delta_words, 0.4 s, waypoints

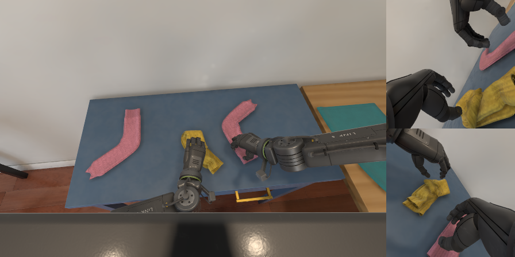R 162 588 241, -4 100 4, -65 -5 76, 34, tips 13 16 104, 18 62 106, 3 63 105, -11 63 102, -23 65 92. L 8 583 253, -12 73 67, -33 61 -72, 29, tips 13 -19 104, 18 -60 105, 3 -60 105, -10 -60 102, -23 -62 92. Base. Head 0 60. Camera 777, 0 87 50, 100 0 0

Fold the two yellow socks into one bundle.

R left 81 down 9 near 34 open 1t500500500i500500500m501500501r500500500l500500500 L left 65 up 6 away 8 tipnear 13 ccw 4 tipright 1 close 11t500491498i500505499m500504499r500502500l500502500 B500500500
